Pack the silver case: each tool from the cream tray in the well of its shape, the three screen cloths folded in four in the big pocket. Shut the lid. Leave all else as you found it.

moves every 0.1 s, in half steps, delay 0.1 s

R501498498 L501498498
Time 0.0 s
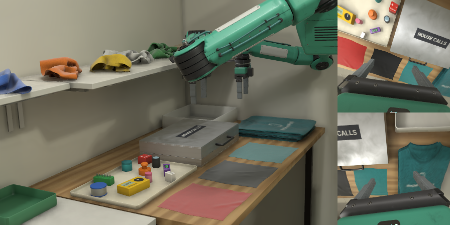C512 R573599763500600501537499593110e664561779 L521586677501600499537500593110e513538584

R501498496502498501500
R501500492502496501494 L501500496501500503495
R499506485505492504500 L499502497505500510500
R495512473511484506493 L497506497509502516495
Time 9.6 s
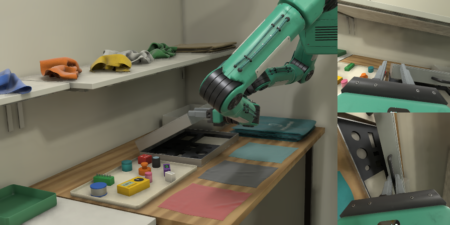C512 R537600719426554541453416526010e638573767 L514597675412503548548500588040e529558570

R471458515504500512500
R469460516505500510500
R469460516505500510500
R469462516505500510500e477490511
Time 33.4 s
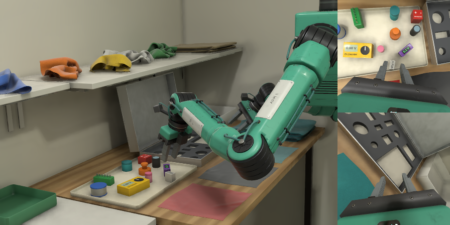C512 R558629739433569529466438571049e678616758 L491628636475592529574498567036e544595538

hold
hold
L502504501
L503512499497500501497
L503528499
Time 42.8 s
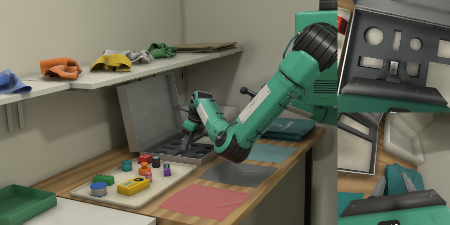C512 R576623764466558574526431567049e681623738 L508644715468593517548501588029e543611617

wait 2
L501496498
L501490498
L501478498
L499470496
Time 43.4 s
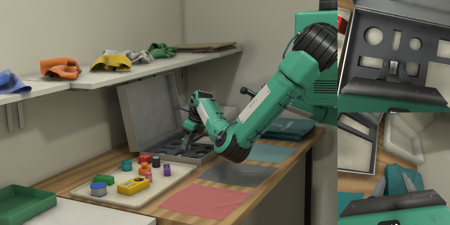C512 R576623764466558574526431567049e681623738 L508643716468593517548501588028e543611617

L499464491500504500500
L497462484500506500500
L491466467500514500500
L483476452500522500500
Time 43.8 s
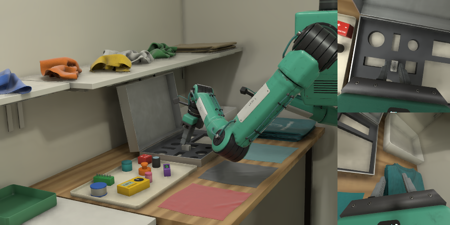C512 R576623764466558574526431567049e681623738 L508635713468593518551501586028e540610614

L479486440502528501500
L480492436502530501503
L478496435500532500500
L478498435501534498500
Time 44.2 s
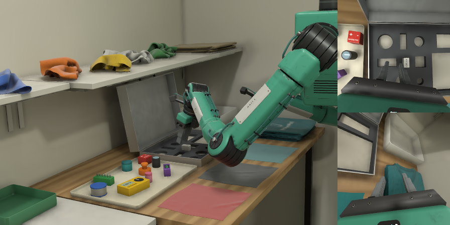C512 R576623764465558574526431567049e681623738 L503632701472593525568501573031e536609599

L480500436501534498500
L482500436500534500500
L480498436500534500500
L480498436500534500503e484474426
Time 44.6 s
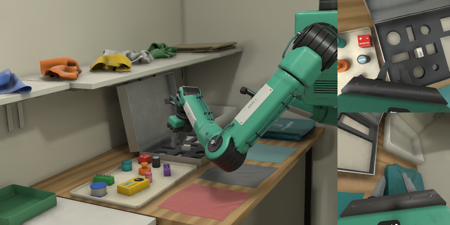C512 R576623764466558574526431567049e681623738 L499633689479593531583500556031e534607586

L480498436500534500500
L480498436500534500500
L480498436500534500500
L480500436501534498503
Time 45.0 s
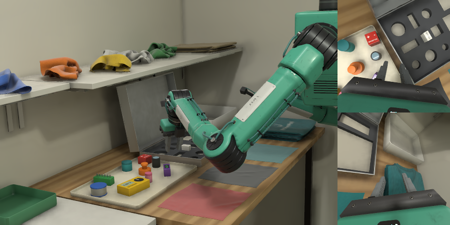C512 R576623764466558574526431567049e681623738 L494633675488593535594500533034e531602571

L482502436501532498500
L483506441500528500500
L485516448500522500500
L487524459500514500500
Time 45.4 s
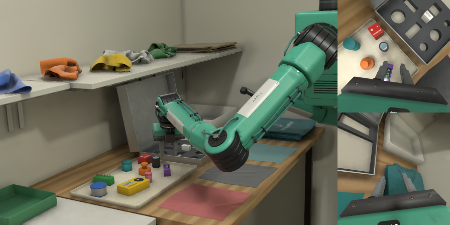C512 R576623764466558574526431567049e681623738 L490633662497593537599499510037e531596558

L493530476500506500500
L498534489
L499534496
L501528498
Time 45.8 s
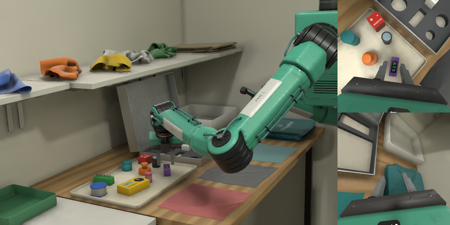C512 R576623764466558574526431567049e681623738 L488641656500593538600499504037e533597554

L503516499
L502506501
hold
hold
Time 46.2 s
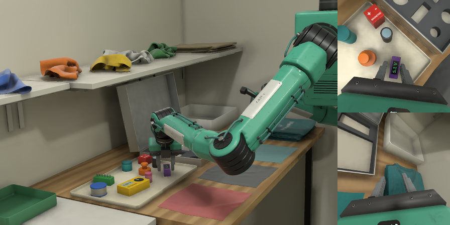C512 R576623764466558574526431567049e681623738 L488644656500593538600499504037e534597554

hold
hold
hold
L502498501500502500500
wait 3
L504498499500500500495
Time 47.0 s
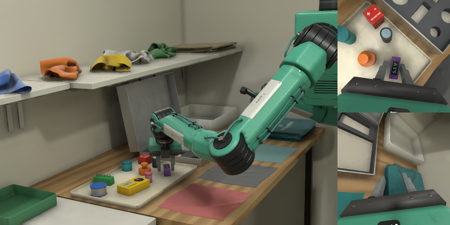C512 R576623764466558574526431567049e681623738 L488644656500593538600499503037e534597555

L507496498
L507496498500500500495
hold
L500500500500500500495
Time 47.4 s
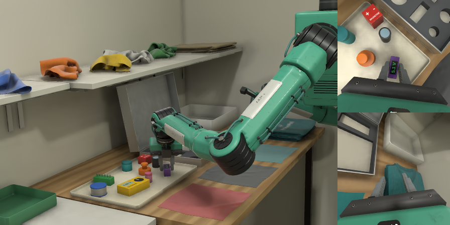C512 R576623764466558574526431567049e681623738 L489644656500593538600499503027e534597554

L500500500
L502500501499500502495
hold
L503500499500500500495
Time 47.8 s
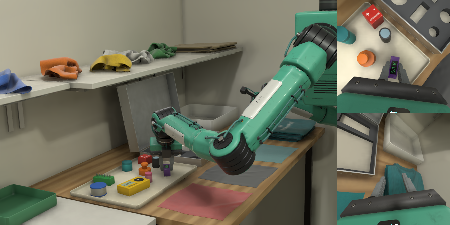C512 R576623764466558574526431567049e681623738 L489644656499593537600500503023e534597554

hold
hold
L500496500
L500490500
L502476501
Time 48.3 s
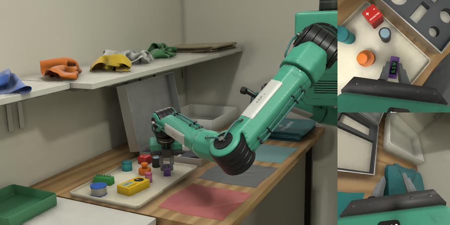C512 R576623764466558574526431567049e681623738 L489644656500593537600499503023e534597554

L502462501500498500500
L503456510500496500500
L503458522500492500500
L502466541500484500500
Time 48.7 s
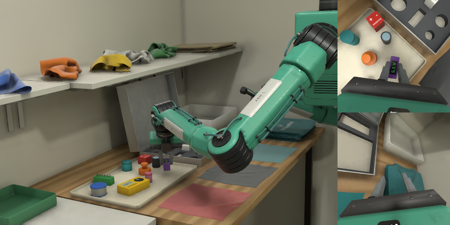C512 R576622764466558574526431567049e681623738 L489636657499593537600499505023e532596556

L503476558500478500500
L504486572500472500500
L503492575499468502500
L501496575499466502500
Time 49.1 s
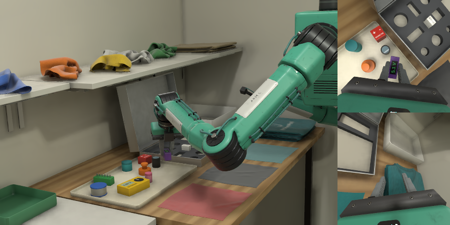C512 R576623764466558574526431567049e681623738 L489633668494593536598499520023e530598565

L503498575500464500500
L504498573502464501500
L502496573501464503500
L502498573499464502500
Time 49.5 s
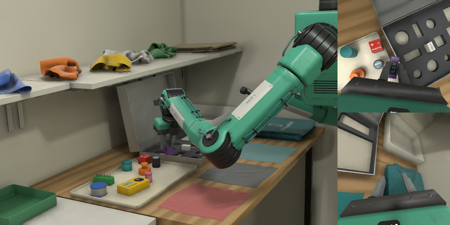C512 R576623764466558574526431567049e681623738 L489632686483593533588499548023e529602586

L503498575500464500500
L504498573500466500500
L502496573499466502500
L502498571499466502500
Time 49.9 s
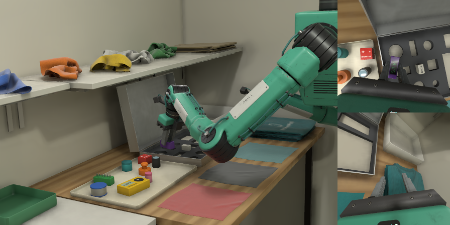C512 R576623764466558574526431567049e681623738 L489632701476593527575500567023e530603600

L504500572500466500500
L503502569502470501500
L503506563501476503500
L505514544499484502500
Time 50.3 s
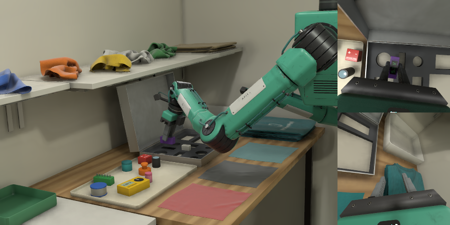C512 R576623764466558574526431567049e681623738 L489633717470593520556500583023e533602619

L505520529500492500500
L500522513
L499522502
L501516498
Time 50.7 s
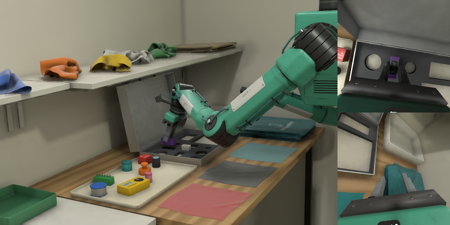C512 R576623764466558574526431567049e681623738 L490637724468593517549501587023e536600627

L501506498
hold
hold
hold
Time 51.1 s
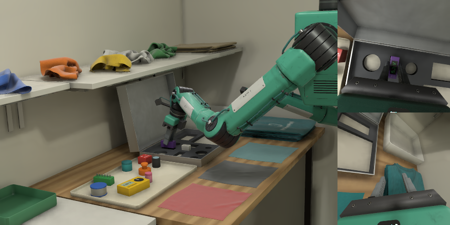C512 R576623764466558574526431567049e681623738 L490640724468593517550501587023e536601627

L501498496
hold
L501498496
L501498496
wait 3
L501500498
L501502498
L501504498
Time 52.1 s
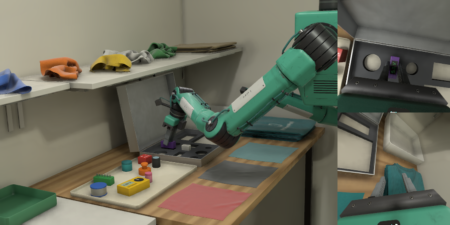C512 R576623764466558574526431567049e681623738 L490640724468593517550501587023e536601627

L501504496
L501506496
L501506498
L501508498
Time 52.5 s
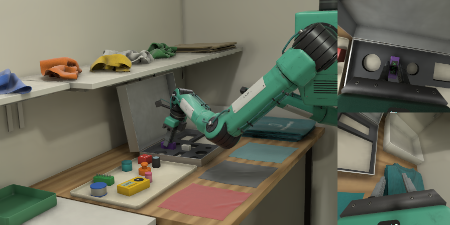C512 R576623764466558574526431567049e681623738 L490642724468593517550501587023e537602627

L501506498
L501506498
L501504496
L501504496
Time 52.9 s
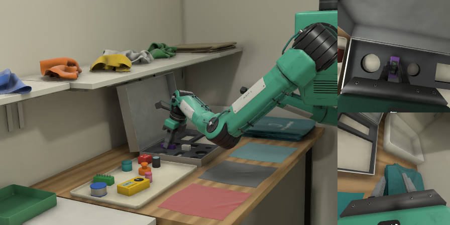C512 R576623764466558574526431567049e681623738 L490643724468593517550501587023e537602627

L501502498
L501502498
L501504498
hold
L501498498500500500500
hold
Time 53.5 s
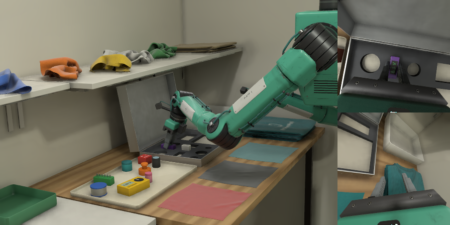C512 R576623764465558574526431567049e681623738 L490644724467593518550501587023e537602627

hold
hold
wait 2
L501498496500498500510
L501498496500500500509
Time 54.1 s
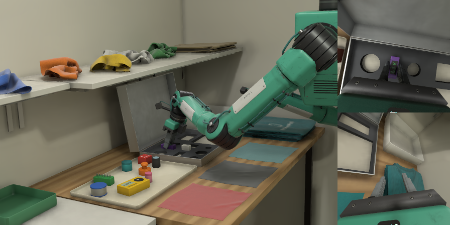C512 R576623764466558574526431567049e681623738 L490644724467593517549501587026e537602627

L501498498
L501498498500500500500
L501498498
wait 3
L501496498
L501490498
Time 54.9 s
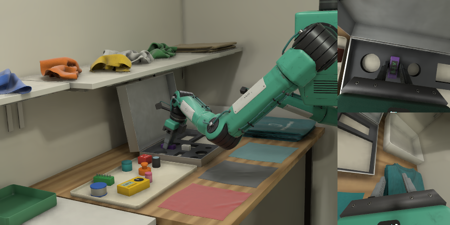C512 R576623764466558574526431567049e681623738 L490644724467593517549501587032e537602627

L501478498
L501468496
L498464493
L493462485
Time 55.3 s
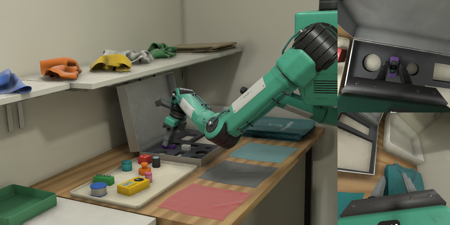C512 R576623764466558574526431567049e681623738 L490639724467593517549501587032e536601627

L479468469500502500500
L466474452500506500504
L457484436500508500500
L448490424500508500508
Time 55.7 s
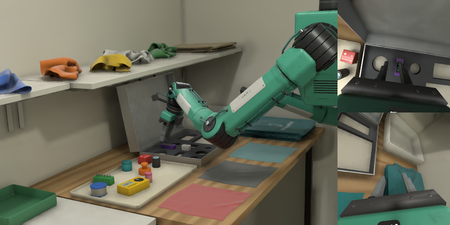C512 R576623764466558574526431567049e681623738 L485634718468593518551501586032e533601622

L446496419500508500500
L444498419502510501504e478496431
L442498418500510500500e478492431
L442498418501508498504e480490436
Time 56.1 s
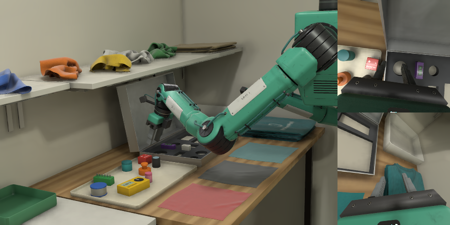C512 R576623764465558574526431567049e681623738 L474633702469593520557501582044e529601608

L444498419501508498500
L445498417500510500504
L445500421500510500500
L451506428500508500500
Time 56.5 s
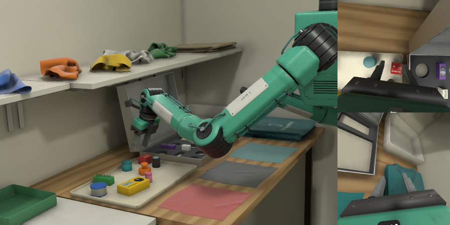C512 R576623764466558574526431567049e681624738 L461633684471593523562500578052e525599594

L459514441
L472524458500502500500
L483530475
L494534487
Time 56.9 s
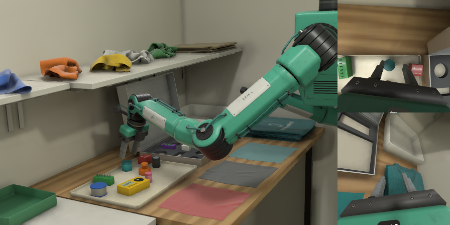C512 R576623764466558574526431567049e681624738 L452636672472593524565500576052e524597586

L499532496
L501526498
L502516501
L502508501
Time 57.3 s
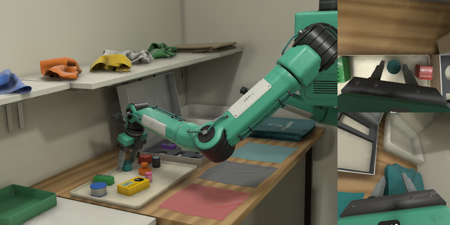C512 R576623764466558574526431567049e681624738 L451643670473593524565500576052e526599586

hold
hold
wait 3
L502498501
hold
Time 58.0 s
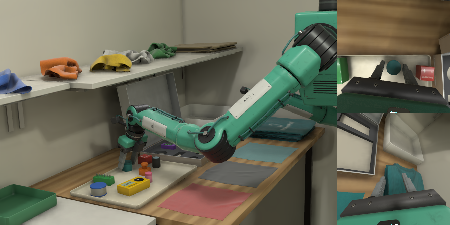C512 R576623764466558574526431567049e681624738 L451644670472593524565500576052e526599586

hold
hold
L503498499500500500495
L501498498
L501498498500500500495
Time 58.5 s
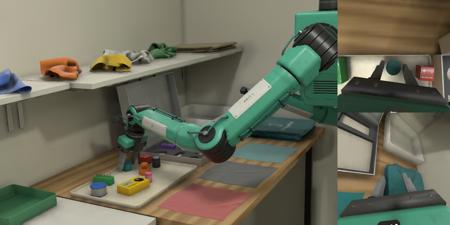C512 R576623764466558574526431567049e681624738 L451644670473593524565500576047e526599586

L500498500
L500498500502500501495
hold
L503498499500500500495
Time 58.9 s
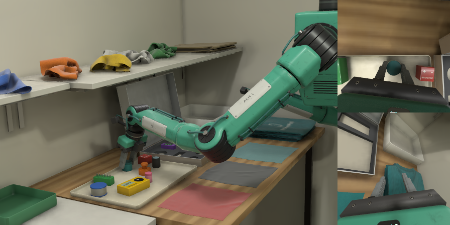C512 R576623764466558574526431567049e681624738 L451644670472593524565499576038e526599586

L503498499
L503498499500500500495
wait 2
L501494498500500500504
L501490498
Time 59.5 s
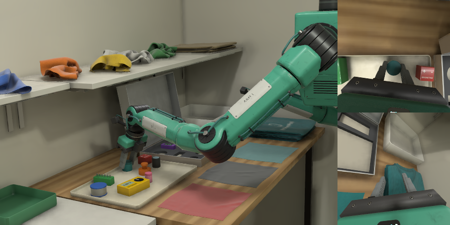C512 R576623764466558574526431567049e681624738 L451644670473593524565499576037e526599586

L502478501
L504466501
L507458505
L511458512500502500500
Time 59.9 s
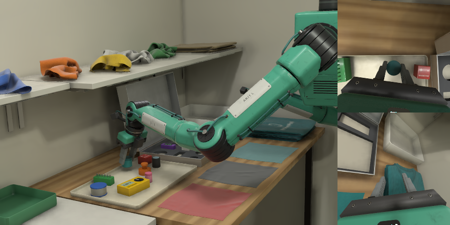C512 R576623764466558574526431567049e681624738 L451639670473593524565499576037e525599586

L522466529
L534474548500502500500
L546484563500504500500
L552490574500506500500e502500543
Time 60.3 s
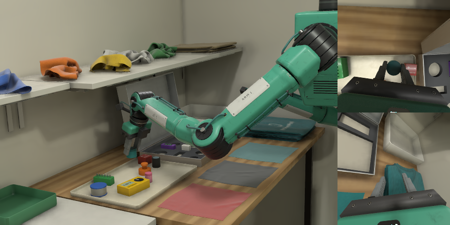C512 R576623764466558574526431567049e681624738 L456633678473593525566499575037e524598589

L555494577
L557496580500504500500
L558498582502506501500
L559498580502506501500
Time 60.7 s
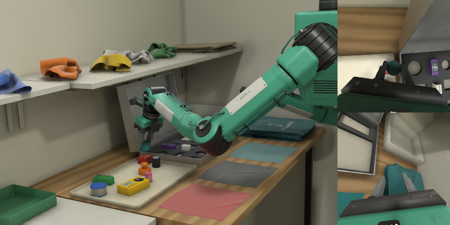C512 R576623764466558574526431567049e681623738 L468632695474593526569500572037e525598599

L559498580500506500500
L559498580500506500500
L559498580500506500500
L557498580500506500500
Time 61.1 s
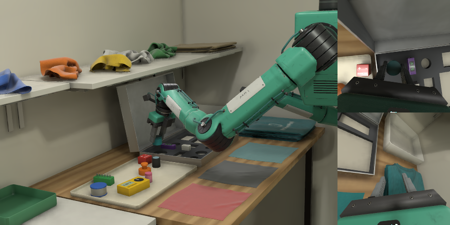C512 R576623764466558574526431567049e681623738 L482633715475593527573500569037e529599616

L559498580
L556500575502504501500
L550504569502504501500
L541508557500504500500e515488548
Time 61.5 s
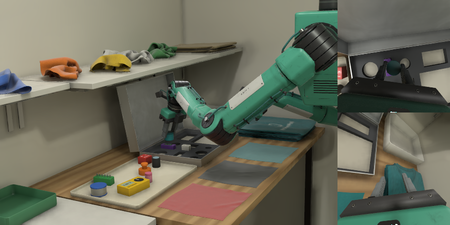C512 R576623764466558574526431567049e681623738 L493633732476593528575500566037e534598629

L529514538
L516520521
L508522507
L504520501502500501500
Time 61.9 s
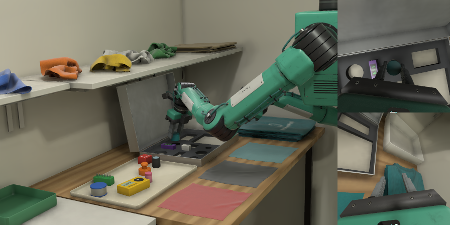C512 R576623764466558574526431567049e681623738 L497637738476593528575500566037e536597634

L501514498
L501506496
hold
L501498498
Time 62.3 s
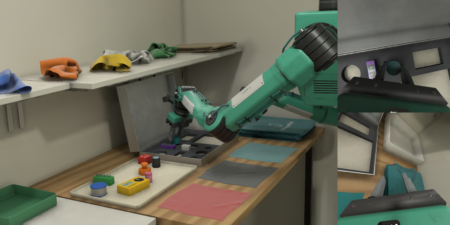C512 R576623764466558574526431567049e681623738 L498640738476593528575499566037e537598634

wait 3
L501498498
L501500498
L503502499
L503504499
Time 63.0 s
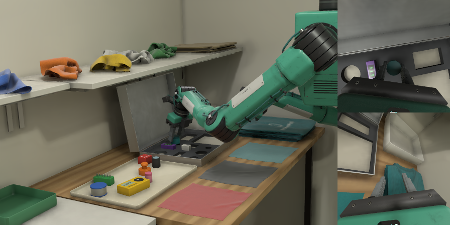C512 R576623764466558574526431567049e681623738 L497640738476593528575499566037e537598634

L501506498
L501506498
L501506498
L501506498
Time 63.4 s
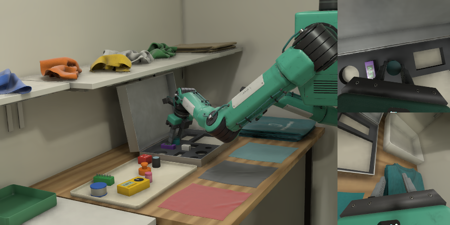C512 R576623764466558574526431567049e681623738 L497642738476593528575499566037e538598634

L501506496
L503504497
L503504499
L501502498
